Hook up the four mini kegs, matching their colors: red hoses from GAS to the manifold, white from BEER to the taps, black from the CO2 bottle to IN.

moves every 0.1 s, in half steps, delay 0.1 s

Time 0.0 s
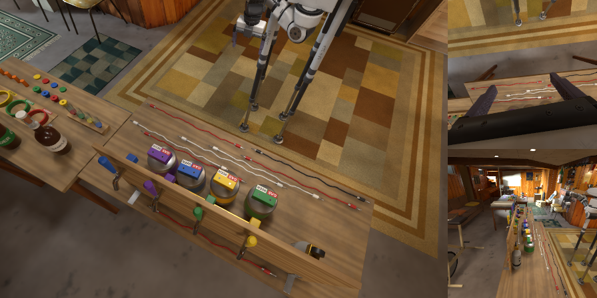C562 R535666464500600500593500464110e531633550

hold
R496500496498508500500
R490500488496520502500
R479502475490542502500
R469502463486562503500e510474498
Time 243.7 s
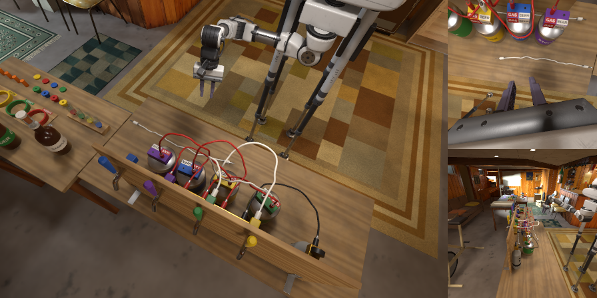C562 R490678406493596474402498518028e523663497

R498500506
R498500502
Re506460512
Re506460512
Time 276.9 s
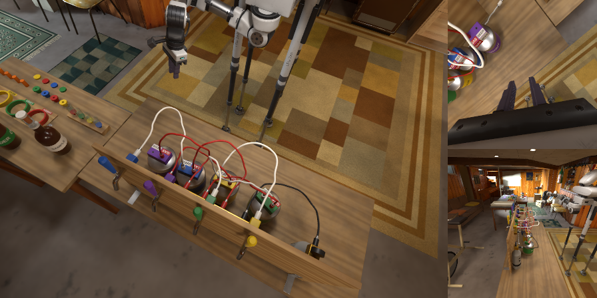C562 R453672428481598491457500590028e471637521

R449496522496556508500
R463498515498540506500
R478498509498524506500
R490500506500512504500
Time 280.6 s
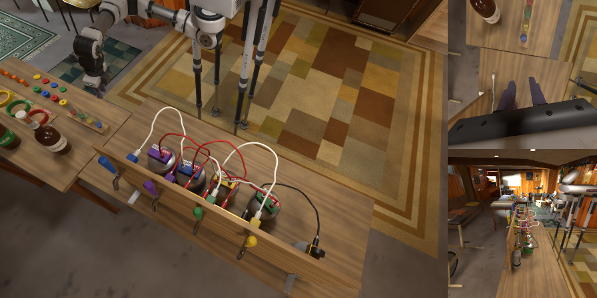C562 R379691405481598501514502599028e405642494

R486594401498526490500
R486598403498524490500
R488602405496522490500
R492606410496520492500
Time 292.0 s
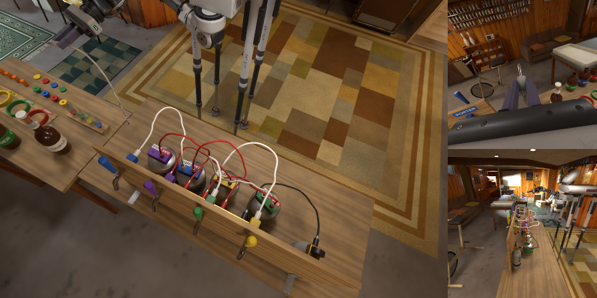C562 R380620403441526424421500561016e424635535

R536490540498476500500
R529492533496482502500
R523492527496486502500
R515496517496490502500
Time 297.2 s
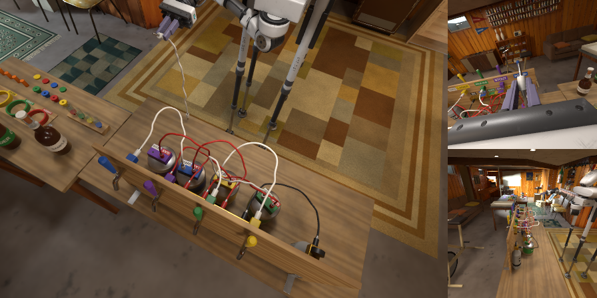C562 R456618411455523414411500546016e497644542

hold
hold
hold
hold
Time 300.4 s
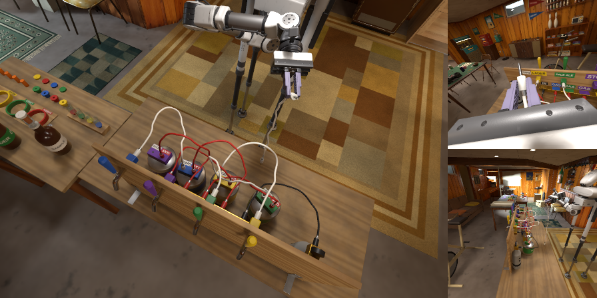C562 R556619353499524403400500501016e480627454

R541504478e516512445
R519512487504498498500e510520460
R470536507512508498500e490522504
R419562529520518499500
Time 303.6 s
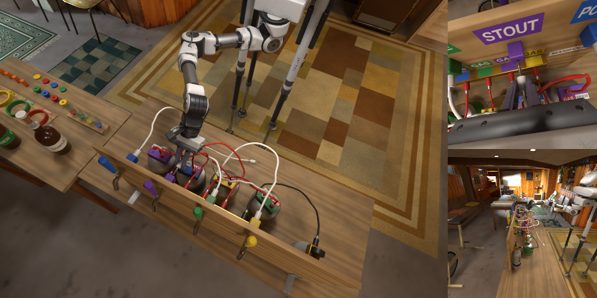C562 R469685329474582449411500546016e475652449

R487500479
R487502477
R487502477500502502500
R485502473496502502500
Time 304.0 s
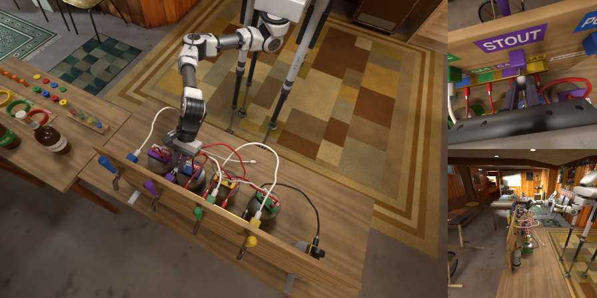C562 R467684325474582449411500546016e477652444

R485502471494500504500
R483502469
R481502467492500506500
R485504473
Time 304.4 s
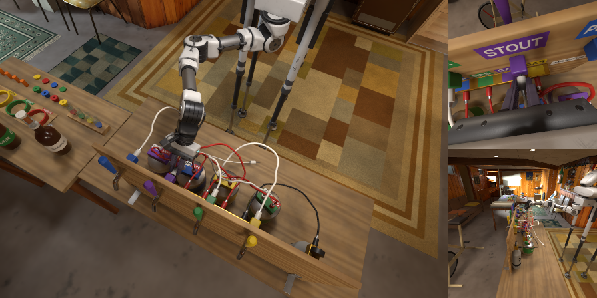C562 R466684322473581449411500546016e478652442

hold
hold
R496502494498500500500
R500502504500500498500
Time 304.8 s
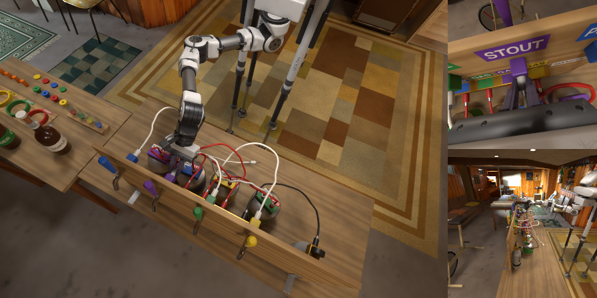C562 R465684322472581448411499546016e479652441

R502502506
R502502506502500500512
hold
hold
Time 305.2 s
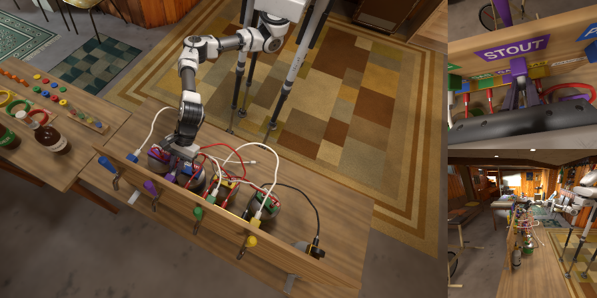C562 R465684322473581448411499546016e478652441

hold
hold
hold
R502496500
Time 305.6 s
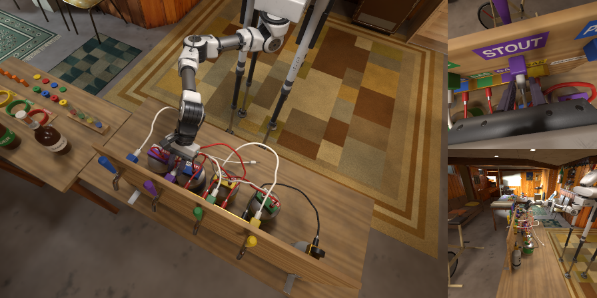C562 R466685323473582449411499546028e478652442

R504480504
R509460514
R517442533
R528436555504498498500
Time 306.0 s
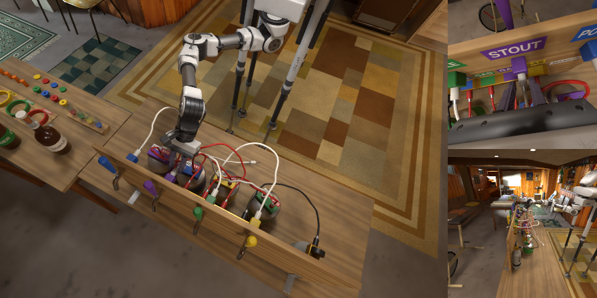C562 R467680324473582449411499546028e478650443

R545442582508496496500
R562458601512494494500
R582478603514492495500
R598492592516490495500
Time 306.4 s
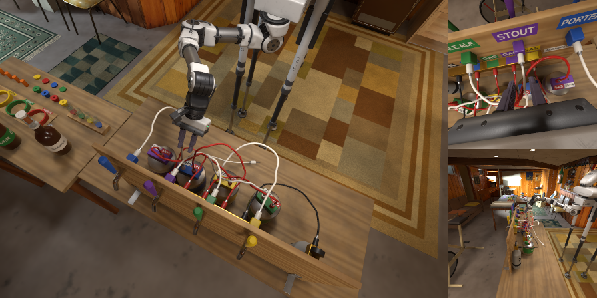C562 R477669341476585453410499543028e475643453

R615506577516490495500e497488524
R623514565516490493500e500494506
R626518559516492493500
R628518557516492493500
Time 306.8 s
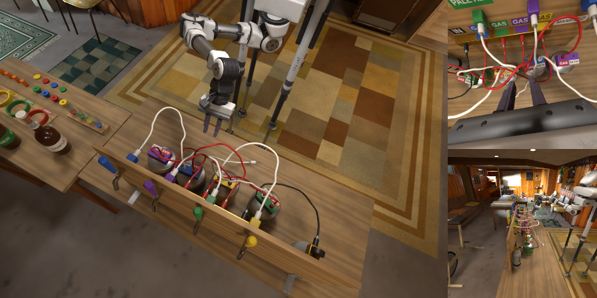C562 R502671358483591462407498536028e474640460

R630520555516490493500
R630522553514490493500
R628520553514490493500
R624518553514490493500
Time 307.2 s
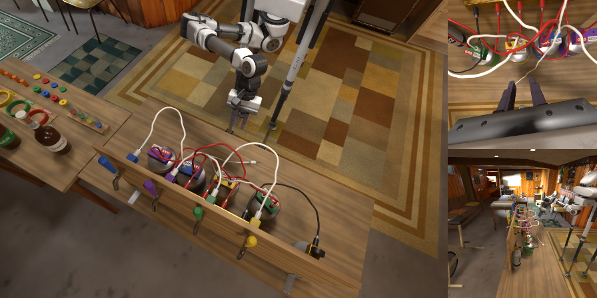C562 R528675369489595470405498530028e476637454

R608516546512492492500
R589514538510494494500
R563510527506496496500
R539506518504496498500
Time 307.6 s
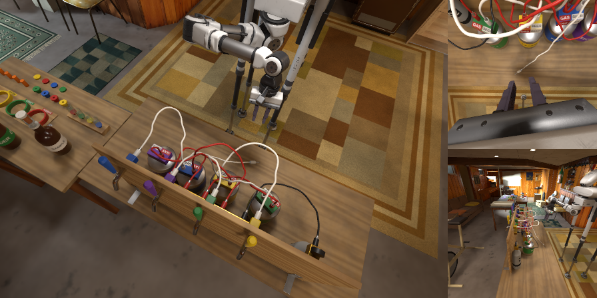C562 R546678377493597476403499526028e480635447

R518504507502498498500
R506502502
hold
hold
hold
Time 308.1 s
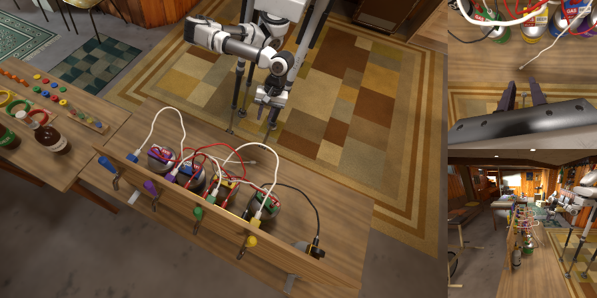C562 R548678378494597477403500525028e480635446

R500512498502488500500
R500528496506474500500e492532494
R500552494510452500500e488552492
R500568494510436498500e486570493
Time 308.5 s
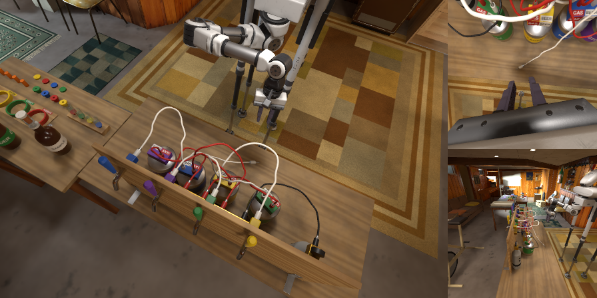C562 R548682377496598479401499514028e480637445

R498578494510426498500
R498580494508424496500
R500580494506422496500
R500580494502422494500
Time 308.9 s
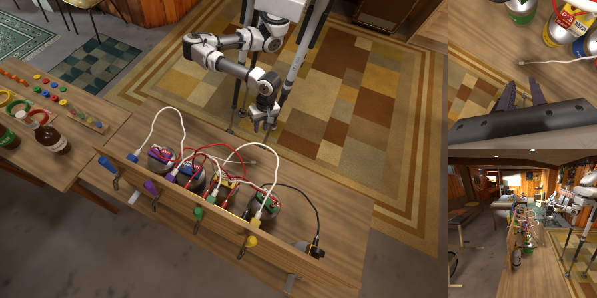C562 R548697376507599486407502464028e477651444

R500580492500422492500
R498580492498422492500
R498578494496422490500e502570506
R498578494494422488500e504572508
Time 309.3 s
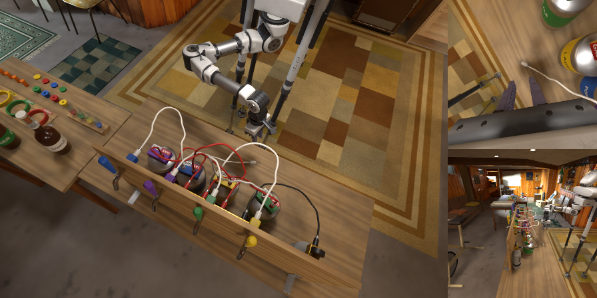C562 R548713374518598493439506421028e476665445

R500580494493422486500
R500584494491424486500
R500594494491430486500
R498604496490438488500
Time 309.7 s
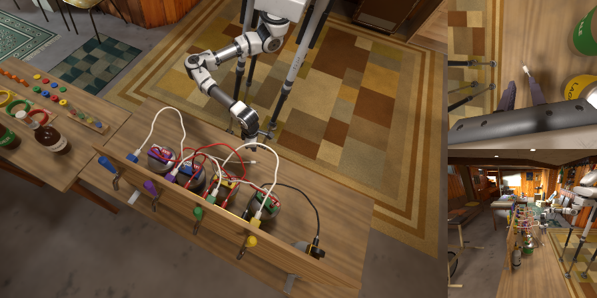C562 R547732373531595502493504400028e478681446

R500598498492460492500
R500584500496482496500
R500558500e510534506
R500536500
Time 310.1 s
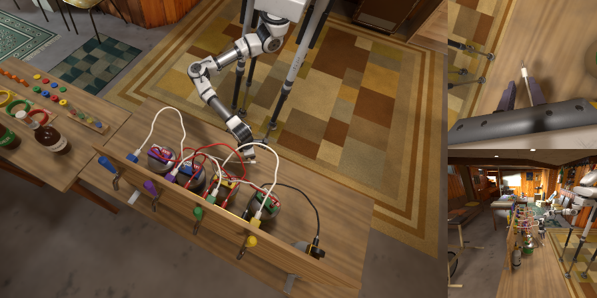C562 R547748373534594505511501401028e480689447

R500516500
hold
hold
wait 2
R504514498498498500500
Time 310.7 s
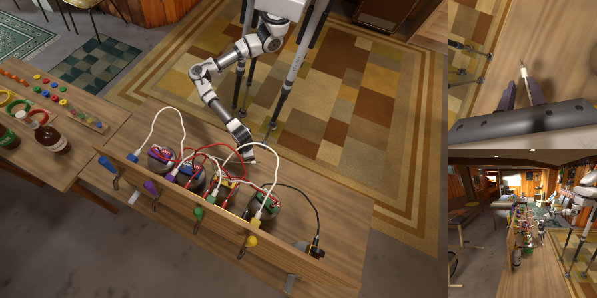C562 R547751373534594505511501401028e481692448

R506532498498496498500
R508552498500496496500
R508562498500496496500
R510560498
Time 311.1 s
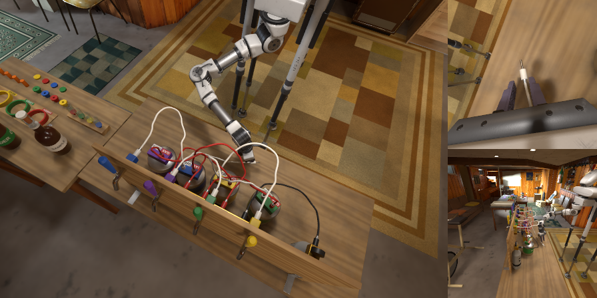C562 R548757372535593505513500401028e482694447

R510550500500498498500
R510538500
R510532500
R508524500
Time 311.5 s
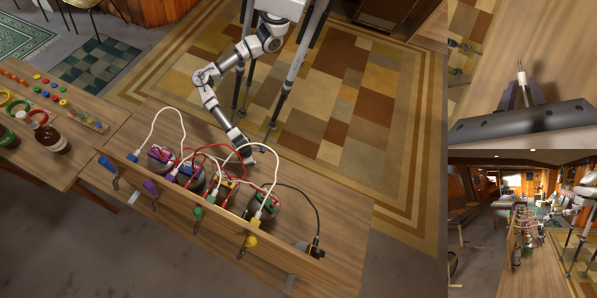C562 R550768372537593505515500401028e485700447

R504516500
hold
hold
R502502500500500500472
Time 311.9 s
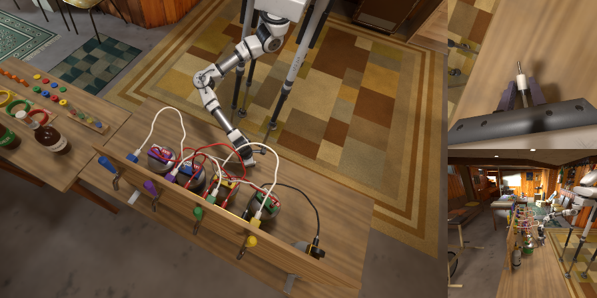C562 R551771372537593505515500401028e486701446

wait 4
R500502500
hold
hold
R500478500
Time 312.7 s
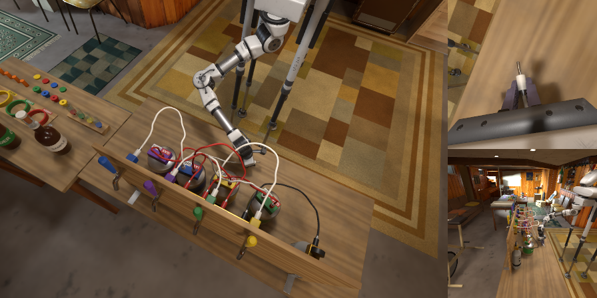C562 R551771372537593505515500401016e486700446

R500450498498498500500e490484502
R496410498496496504500e482464499
R494382500492492506500
R490364502490488508500
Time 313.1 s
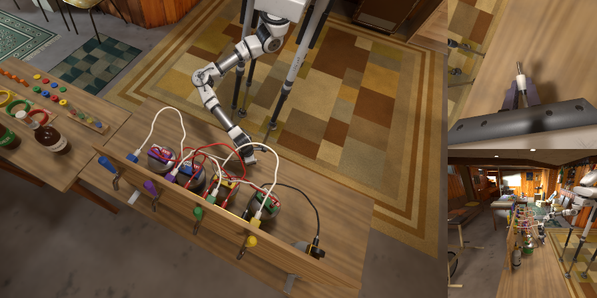C562 R551758372535594504516498401016e482694447

R488362504488484510500
R486364501486482511500
R486364501483482513500e482426497
R484364503485482513500
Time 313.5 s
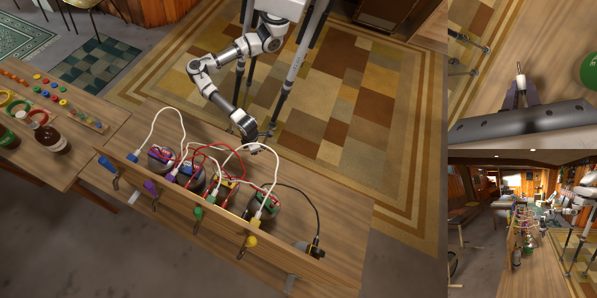C562 R549731373528596498528490404016e478678446

R484364505485482513500
R482364503485482513500
R482364503487482514500
R480364505487482516500
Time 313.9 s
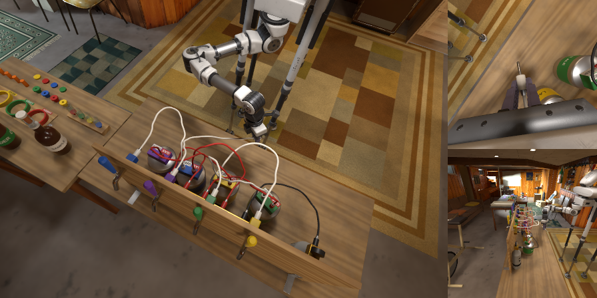C562 R546707374521597492539484409016e476666446

R476366507487480516500
R455376514487478518500e497436522
R433388521487478518500e490444546
R407416532487478519500e483442583
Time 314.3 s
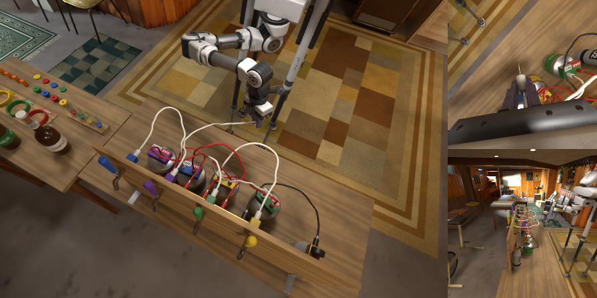C562 R539678376510598484555481419016e475648451

R386444539487478519500e480460605
R372472545487480519500e481484617
R368488545489482520500e487492620
R368494547491482520500e491506614
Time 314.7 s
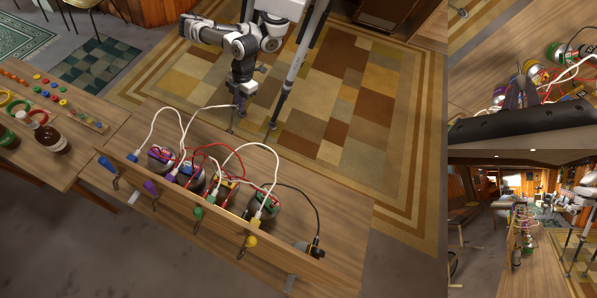C562 R516668384501597476568482429016e471643473

R368494547491482520500e496522602
R368498547491482518500
R368500549493482520500
R370506551493482520500
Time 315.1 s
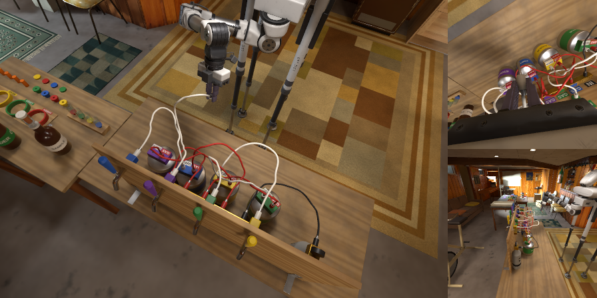C562 R493667392493595470577486438016e471647488

R372514553493482522500
R382534555493482522500
R394556552491484522500
R424588537487488519500
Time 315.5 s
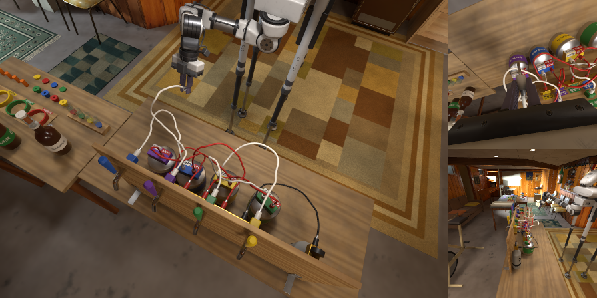C562 R465671404483591463587496450016e474660509

R451610514483494517500
R469618481475498517500e531616537
R470608451467498517500e531620517
R459572414459500520500e523610485
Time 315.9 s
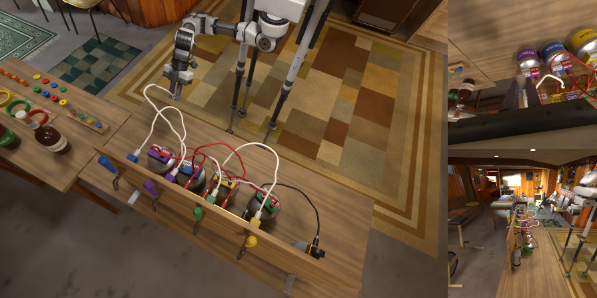C562 R455689406475585453589500454016e479675517

R446534388455500524500e512592458
R443512380459500522500e499566436
R444512388469500517500e493548430
R450516398482500509500e485522423
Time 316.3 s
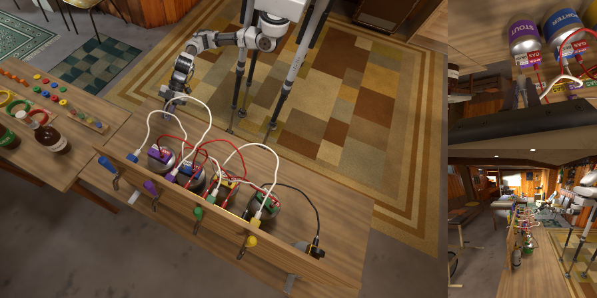C562 R444699384464561430589500455016e481696507

R454518406e481506421
R459518414
R463518424
R472512443
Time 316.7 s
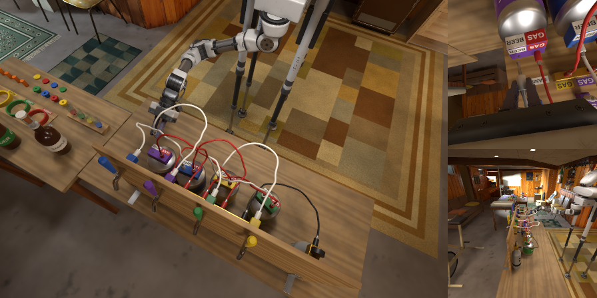C562 R435703366463556426589500455016e477696492

R481506463e487480469
R493502482e492484490
Re496490498
hold
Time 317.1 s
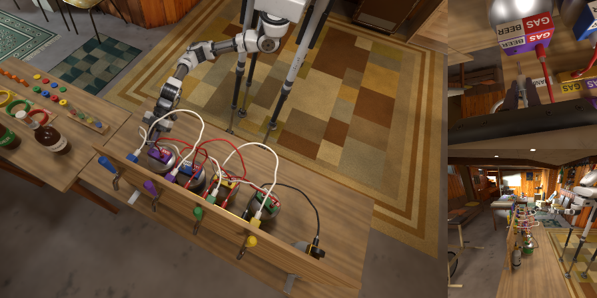C562 R432705359462556426589500454016e476693488

R500498500
hold
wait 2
R498514498
R496528498e500498502
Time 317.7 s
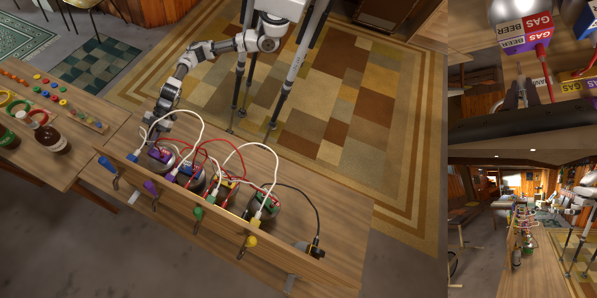C562 R432705359463556426589500454016e476693488

R498532498e498492506
R498526500e496488508
R500524500
R498520500
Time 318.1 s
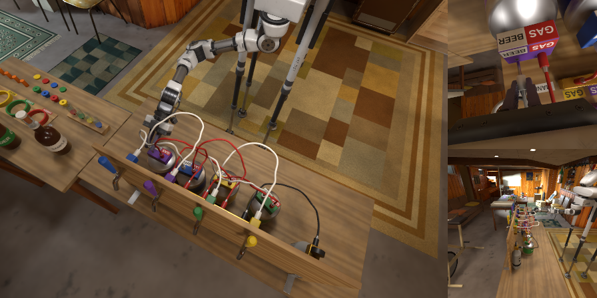C562 R431711359463556426589500454016e475692489

R500514500
hold
hold
hold
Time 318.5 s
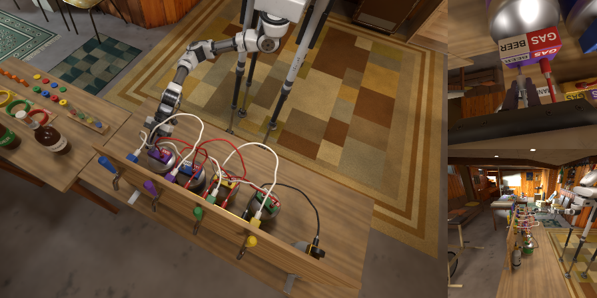C562 R431713359463557427589500454016e476693489

R500508498500498502500e500496502
R500518496e498492502
R500526496e498492502
R498532496502500498500e498494500
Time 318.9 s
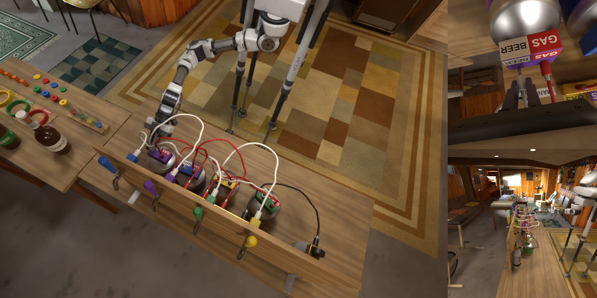C562 R431715359462556426589501455016e475691490

R498536496e498498496
R498540496506500498500e500504492
R498546496506500496500e500506490
R498550496508500496500e502510490
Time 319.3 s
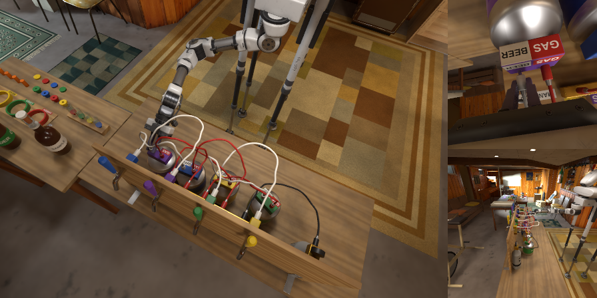C562 R431716359463556426589501455016e475690490

R498540496e502510492
R500532496506500498500e500504492
Re500502492
hold
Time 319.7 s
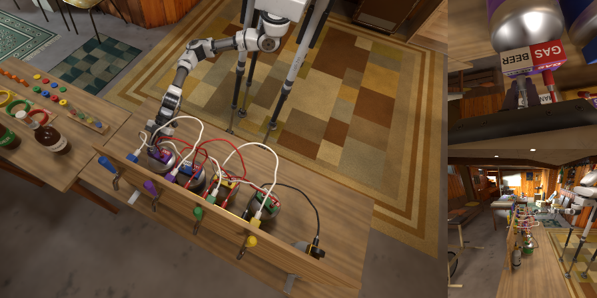C562 R431719359463557427590500455016e475691489

hold
R498534496
hold
R500514496502500500500
R500496498498500502500
R500492498
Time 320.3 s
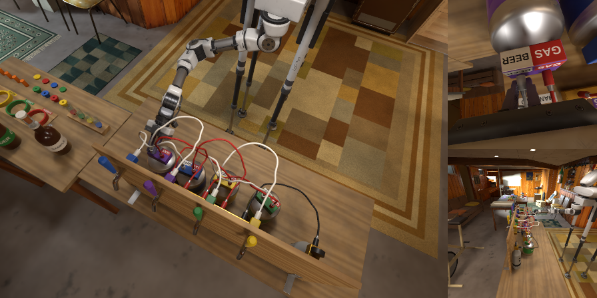C562 R431719359463557426589500455016e475691489

R500492498498500502512
hold
hold
hold
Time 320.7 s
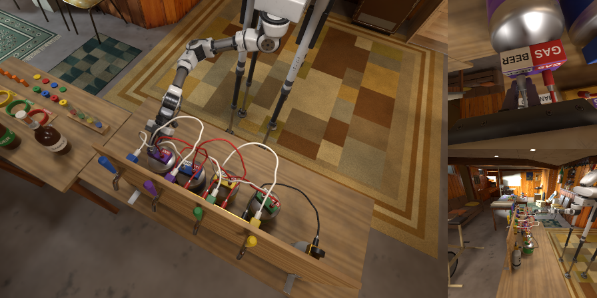C562 R431718359463556426589500455023e475691490

R502498502
R507490514494500502500
R513476529488502502500
R520450545478504503500
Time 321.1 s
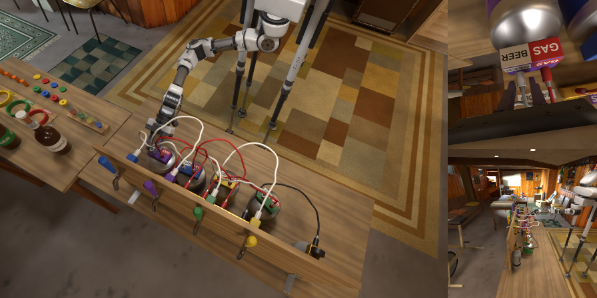C562 R432716360463554425589500455028e475691491

R526424553470506505500
R526398551462506504500e539552566
R524380547458506500500
R526378553460506496500
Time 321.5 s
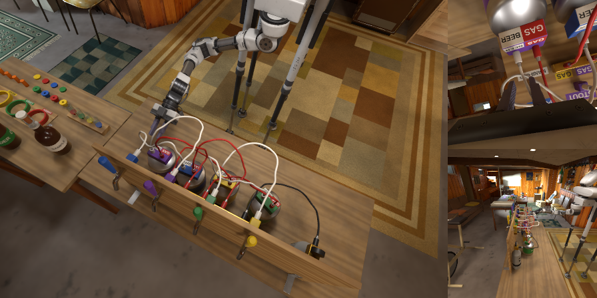C562 R438697372458533415588490453028e483701506

R531386567468506495500
R541400582478506493500
R548414590488504490504
R561428587500502490500
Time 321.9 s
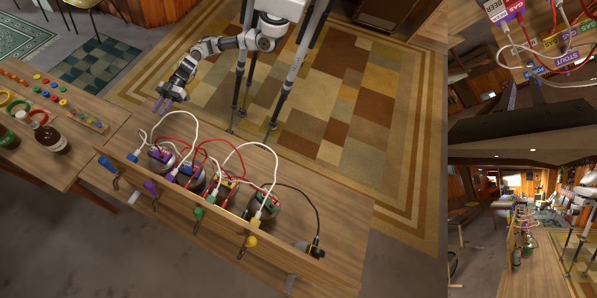C562 R446676387456521413585478452028e489703518

R577436575512500490513
R600450546528496493500
R617462521544492496518e456372508
R626474501552490498500
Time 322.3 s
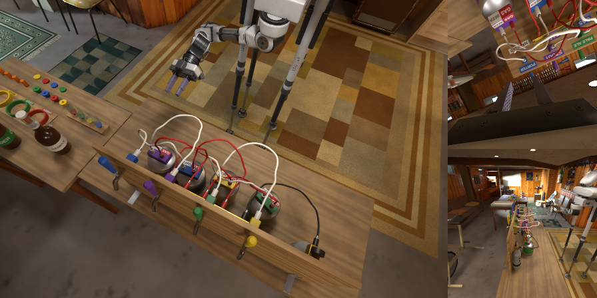C562 R461667398458533416584480450048e490692527

R624480497554488498506
R610484494548488498500
R592486496540488498500
R564490497528490499500
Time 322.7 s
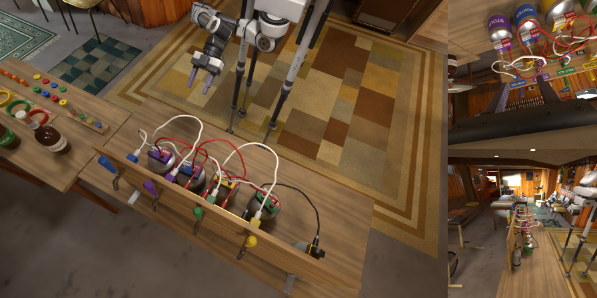C562 R484663398464560429588496452058e480663521

R538494498518494499500
R518498499
R506500498502498498503
hold
